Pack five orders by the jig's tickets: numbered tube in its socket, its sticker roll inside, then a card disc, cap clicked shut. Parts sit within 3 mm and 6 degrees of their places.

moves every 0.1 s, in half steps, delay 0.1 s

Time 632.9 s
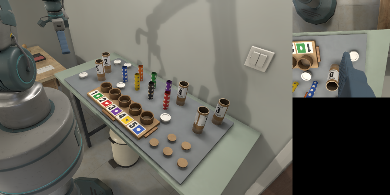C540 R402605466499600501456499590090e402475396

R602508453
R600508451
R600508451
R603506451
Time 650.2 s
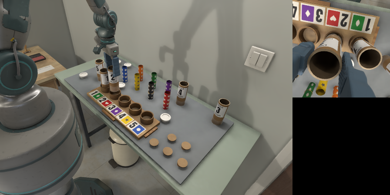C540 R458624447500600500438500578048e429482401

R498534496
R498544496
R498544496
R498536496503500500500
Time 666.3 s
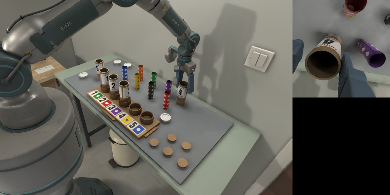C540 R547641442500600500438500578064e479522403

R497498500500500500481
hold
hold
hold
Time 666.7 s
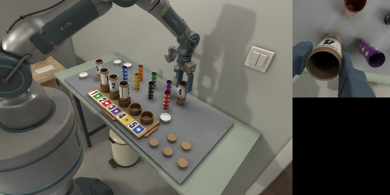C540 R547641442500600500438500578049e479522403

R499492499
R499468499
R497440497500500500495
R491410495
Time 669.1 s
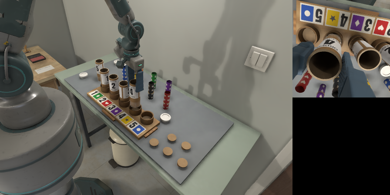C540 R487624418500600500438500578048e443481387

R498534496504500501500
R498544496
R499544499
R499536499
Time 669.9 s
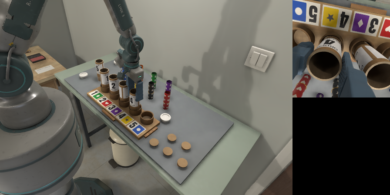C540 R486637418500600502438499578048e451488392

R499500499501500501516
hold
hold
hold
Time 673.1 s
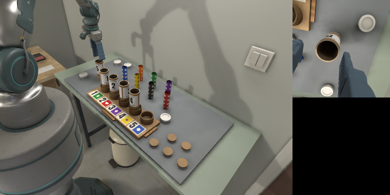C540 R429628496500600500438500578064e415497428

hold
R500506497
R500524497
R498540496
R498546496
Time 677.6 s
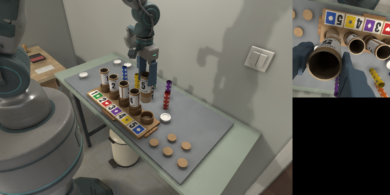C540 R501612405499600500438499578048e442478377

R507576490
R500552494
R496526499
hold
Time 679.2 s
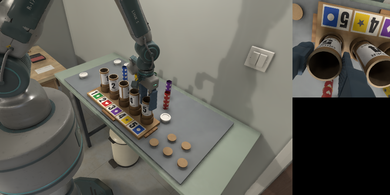C540 R501637403499600501438499578048e459490383

R499500499500500500516
hold
hold
hold
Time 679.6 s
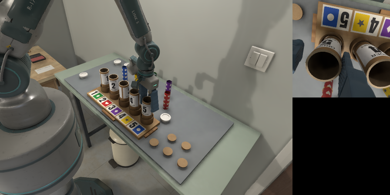C540 R501637403499600501438499578064e459490383

R497492500
R497468500
R496444502
R496434502
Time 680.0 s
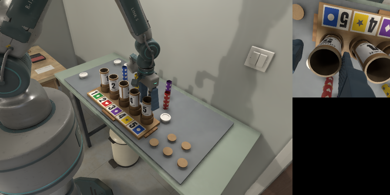C540 R501632403499600501438499578064e455487382

R497440506
R504460528
R508480556500498500500
R510498583500496500500
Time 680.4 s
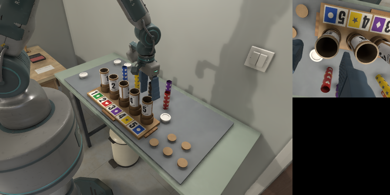C540 R502623412499600501437499578064e450484382

R512508601500496500500
R514514608500496500500
R514518608501494499500
R514520608501494499500
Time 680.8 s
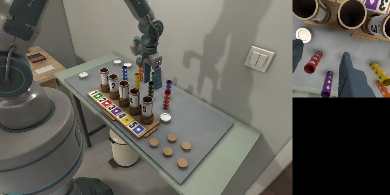C540 R505626432499600500435499576064e453491395

R514520608501496499500
R514520608501496499500
R514520608501496499500
R515518604501496499500
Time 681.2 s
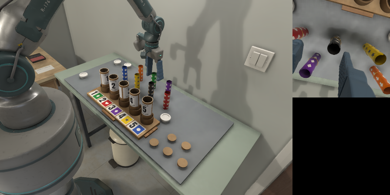C540 R509631459500600499432500573064e457501409

R513516594501496499500
R511512573503496500500
R507508551
R502502524
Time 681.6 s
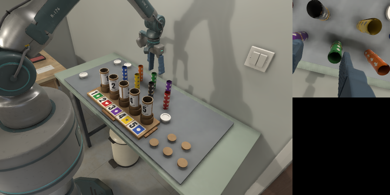C540 R511634473500600500431500572064e459511418

hold
hold
hold
hold
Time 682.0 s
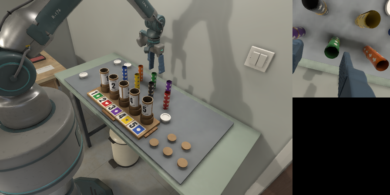C540 R511634474500600500431500572064e459512418

R500498497
R501498496
hold
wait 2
R498516496500500500481
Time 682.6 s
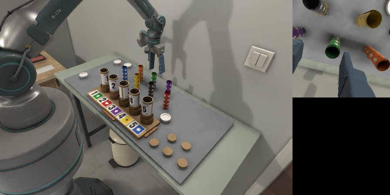C540 R512634474500600500431500572064e459512418

R500534494
R501540493
R504530493
R503514494
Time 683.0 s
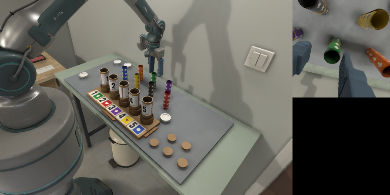C540 R512642473500600500431500572045e461516420

R500502497
hold
hold
hold
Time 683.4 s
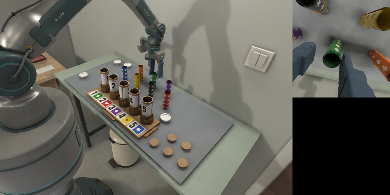C540 R512643473500600500431500572045e461516420

hold
R498496496500500500481
hold
hold
hold
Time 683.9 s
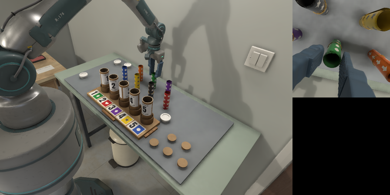C540 R512642473500600500431500572030e461516420

hold
hold
R500498497500500500497
hold
hold
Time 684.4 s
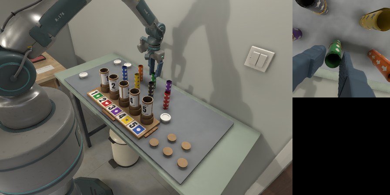C540 R512642473500600500431500572029e462516420

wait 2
R499496499
R499490499
R498484496
R497468494
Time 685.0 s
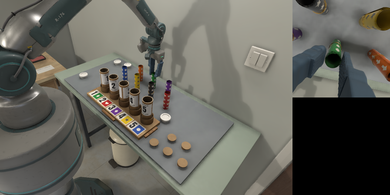C540 R512642473500600500431500572028e461516420

R496448496
R487426496
R476412494
R459406489
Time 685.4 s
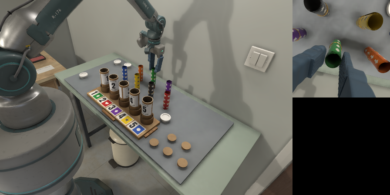C540 R510627472500600500431500572028e456507416

R443412485
R429424483
R419436482
R410450479
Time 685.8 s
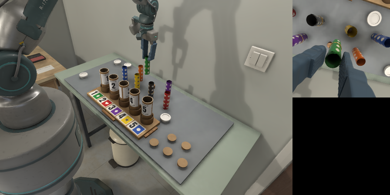C540 R495611469500600500431500572028e444493409

R403460478
R400470475
R400476475
R397478475
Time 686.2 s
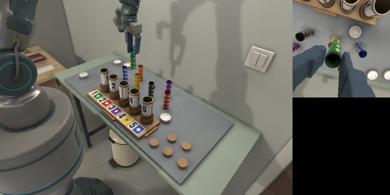C540 R477605466500600500431500572028e431483402

R396480477
R399484477
R406488478500500500500
R423494480
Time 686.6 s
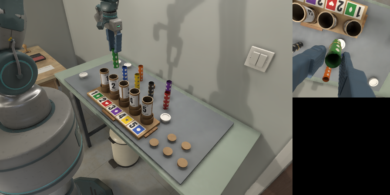C540 R455602461500600500431500572028e419476395

R443500485
R467502491
R487502496
hold
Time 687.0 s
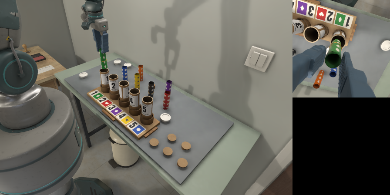C540 R445602459501600500431500572028e416475393

hold
R498496496
hold
hold
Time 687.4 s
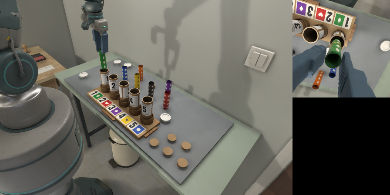C540 R445602459500600500431500572028e416475393

R497496497
hold
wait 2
R497520497501500501500
R496544499503500503500
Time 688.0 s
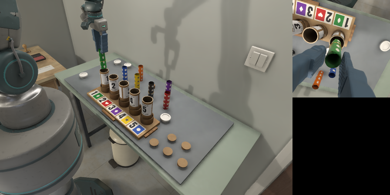C540 R445602459500600501431500572028e416475393

R499564499501500501500
R500572500499500499500
R499572499497500497500
R497566497
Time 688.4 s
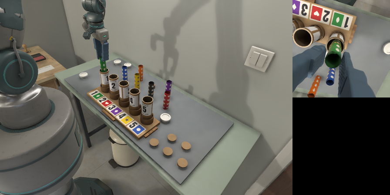C540 R444617460500600500431500572028e421481404

R498552496500500497500
R498534496
R497516497
R499502499500500500500
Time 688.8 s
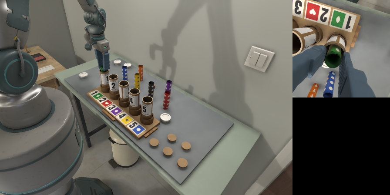C540 R444627460501600499431501572028e423485410

R500498497
hold
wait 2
R499496499500500500517
hold
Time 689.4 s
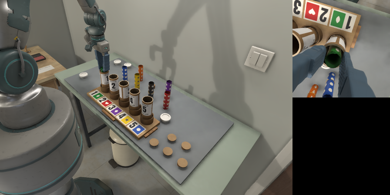C540 R444627460501600499431501572028e423485410

hold
hold
hold
hold
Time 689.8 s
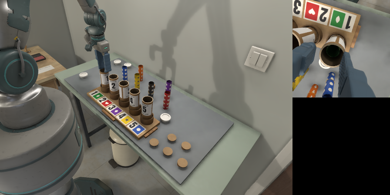C540 R444627460501600499431501572045e423485410

R501486496
R504464496
R517454491
R538458483
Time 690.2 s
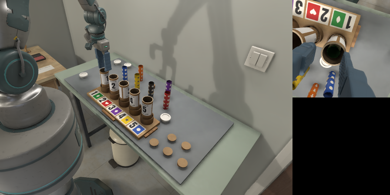C540 R445623460501600499431501572045e422482406

R561476475
R582496470
R594512464
R596518461
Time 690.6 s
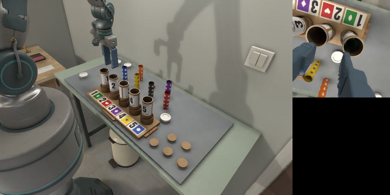C540 R459620454500600499431501572045e429483402

R595518463501500499500
R595518463
R596518461
R598520463
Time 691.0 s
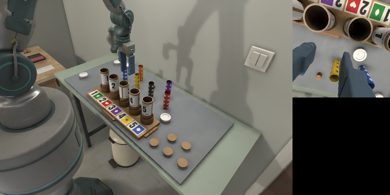C540 R480624447500600500431500572045e441487401

R595520463
R595518463501500499500
R598518463
R598518463
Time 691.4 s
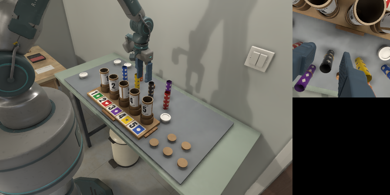C540 R501629439500600500431500572045e454493399

R594518464
R587516466
R573514472
R553510478500500500500
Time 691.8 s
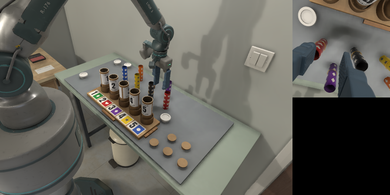C540 R521633432500600500431500572045e465501396

R532504486
R512500492
hold
hold
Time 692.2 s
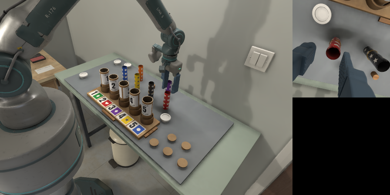C540 R527634429499600500430499572045e468503395

hold
hold
R499498501
R497498503
hold
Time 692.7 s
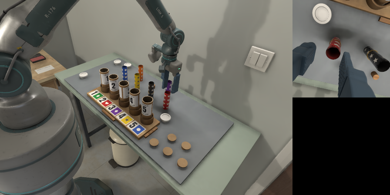C540 R527634429500600500431500572045e468503396

hold
hold
R499518499
R497536497
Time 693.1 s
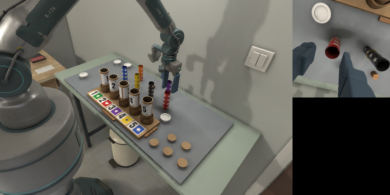C540 R527637430500600500430500572045e468504396

R498540496
R501530496
R501516496
hold
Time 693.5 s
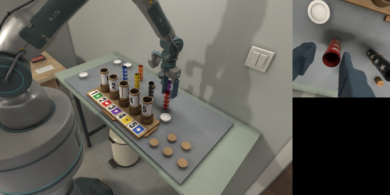C540 R527643429499600500430500572045e472508397

hold
hold
R497496500500500500481
hold
R499498499
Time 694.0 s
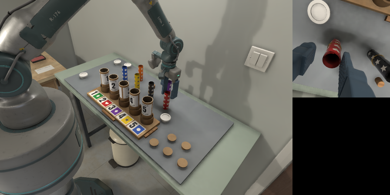C540 R527643429500600500431500572036e471508397

hold
hold
hold
hold
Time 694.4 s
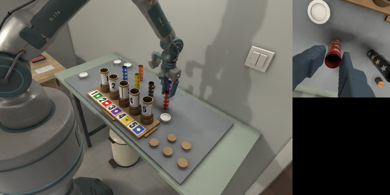C540 R527643429500600500430500572029e471508397

R499498499501500499497
hold
R499496499500500500500
R499494499
R497488500
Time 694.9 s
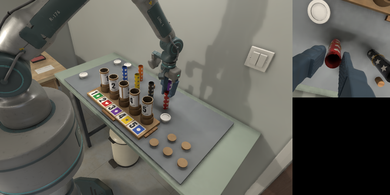C540 R528642429500600500430500572028e471507397

R497478500
R496458499
R490438499
R479416502
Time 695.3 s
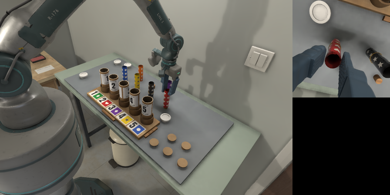C540 R527636429500600500430500572028e468502395

R465404505
R448406512
R433416514
R419430517
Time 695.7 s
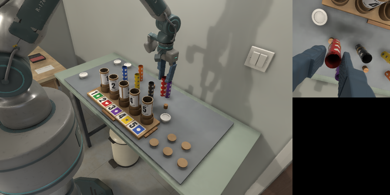C540 R517615432500600500430500572028e454490392

R410442517
R403454519
R399464520
R396472521
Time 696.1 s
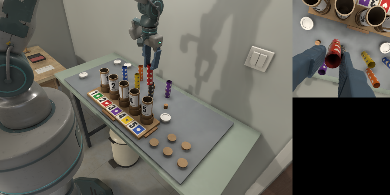C540 R499606436501600500430500572028e439480389

R396476521
R395480522
R395482522
R400488519
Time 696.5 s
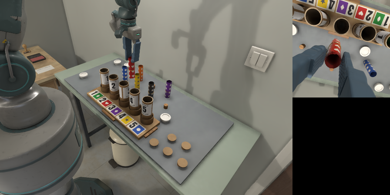C540 R477601441501600500431500572028e426475386

R410494517
R433504514
R456510509
R480510504
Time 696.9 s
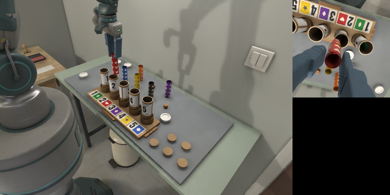C540 R460601445500600500430500572028e420474386

hold
R498498496
R498496496500500500500
hold
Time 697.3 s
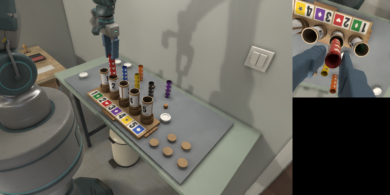C540 R459602445500600500431500572028e420474386

hold
hold
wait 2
R500498494
hold
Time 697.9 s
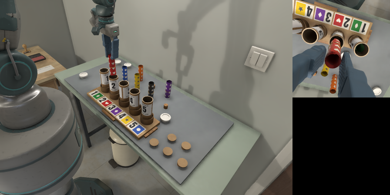C540 R459602445500600500430500572028e420474386

hold
hold
R500520497501500501500
R500544497
